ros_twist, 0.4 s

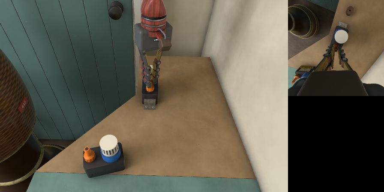R 648 -8 103, -1 -1 -100, 96 29 -1, 11. Camera 592 -479 498, 5 71 -71, 100 -7 0

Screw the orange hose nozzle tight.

twist: {linear: {x: 0.000, y: 0.001, z: 0.000}, angular: {x: -0.02, y: -0.03, z: -2.07}}
gripper: {position: 0.000}
